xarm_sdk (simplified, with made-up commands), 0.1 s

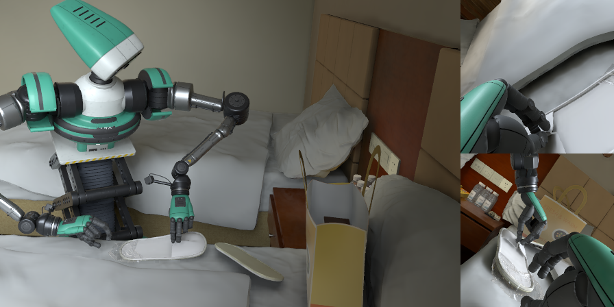R 419 -92 49, 25 63 -74, 35 65 67, 31, tips 15 24 124, 24 70 126, 6 70 125, -10 40 66, -21 39 59. L 510 120 52, 6 -3 -100, -92 38 -7, 0, tips 13 -40 124, 23 -52 126, 6 -54 125, -10 -43 56, -22 -42 51. Camera 1709 -420 819, -81 49 -34, 50 86 5
right.set_servo_cartesian([419.4, -92.0, 48.8, 137.5, -3.2, 154.7])
right.set_gripper_position(274)
right.move_thumb(15.2, 24.2, 124.5)
right.move_index(23.6, 70.1, 125.6)
right.move_middle(6.2, 70.1, 125.3)
right.move_ring(-9.6, 40.5, 65.6)
right.move_little(-21.2, 38.9, 59.4)
left.set_servo_cartesian([509.8, 120.4, 52.2, -176.0, 0.0, -112.1])
left.set_gripper_position(0)
left.move_thumb(13.2, -40.1, 123.7)
left.move_index(23.1, -52.0, 125.7)
left.move_middle(6.2, -53.6, 125.1)
left.move_ring(-9.8, -42.8, 55.5)
left.move_little(-21.9, -42.0, 50.6)

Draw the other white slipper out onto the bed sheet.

right.set_servo_cartesian([422.6, -88.8, 62.1, 144.9, -2.5, 155.3])
right.set_gripper_position(275)
right.move_thumb(15.4, 24.0, 124.5)
right.move_index(23.6, 70.4, 125.5)
right.move_middle(6.2, 70.2, 125.3)
right.move_ring(-9.6, 40.5, 65.7)
right.move_little(-20.9, 38.9, 59.5)
left.set_servo_cartesian([510.0, 120.4, 47.7, -176.0, 0.0, -112.1])
left.move_thumb(16.8, -59.3, 115.9)
left.move_index(20.8, -41.3, 121.5)
left.move_middle(5.5, -44.4, 120.5)
left.move_ring(-9.9, -43.0, 55.2)
left.move_little(-21.5, -42.0, 50.6)
